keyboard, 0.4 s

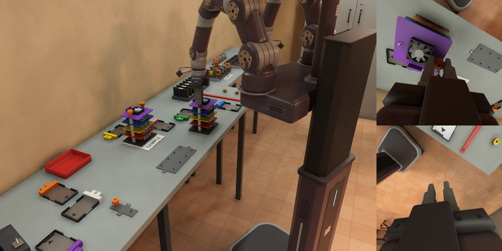R 362 537 1579, 0 100 0, -20 0 98, 21. L 30 585 1343, 0 100 0, -24 0 -97, 23. Base. Camera 1604, -2 47 88, 100 4 0

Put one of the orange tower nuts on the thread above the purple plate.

L> e27 x3
